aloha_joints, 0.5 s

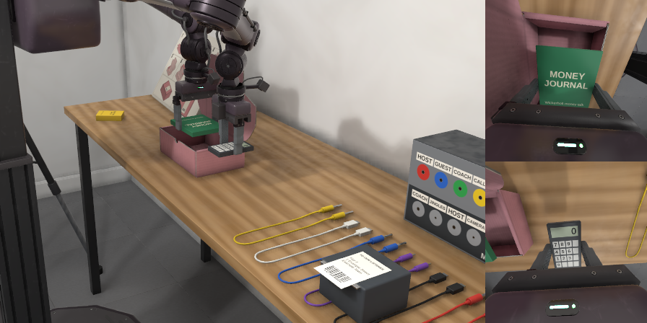R joints 71 72 -97 116 -70 -16 138, 360 -310 924, 0 0 -100, -12 -99 0, 57. L joints 79 -3 -105 76 -73 -8 73, 416 -80 914, 0 0 -100, -99 11 0, 105. Torso joints 845. Base. Camera -505 -1442 1446, 58 73 -37, 78 -62 1
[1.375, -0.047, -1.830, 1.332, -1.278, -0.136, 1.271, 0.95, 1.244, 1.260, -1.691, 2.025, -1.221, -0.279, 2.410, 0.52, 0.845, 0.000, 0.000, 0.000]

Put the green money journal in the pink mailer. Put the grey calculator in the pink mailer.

[1.360, -0.063, -1.848, 1.268, -1.254, -0.125, 1.218, 0.88, 1.244, 1.262, -1.691, 2.026, -1.220, -0.279, 2.409, 0.45, 0.845, 0.000, 0.000, 0.000]
